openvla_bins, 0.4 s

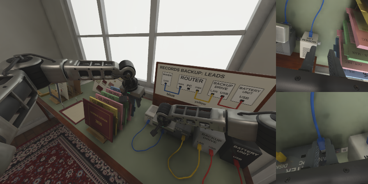R 151 229 550, 16 69 70, -85 -27 46, 15. L -12 63 497, 15 71 69, -85 -27 46, 28. Base. Camera 522, 0 -87 -50

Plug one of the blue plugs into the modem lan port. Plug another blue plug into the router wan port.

134 123 135 128 129 126 0 128 128 128 128 128 128 65 128 128 128
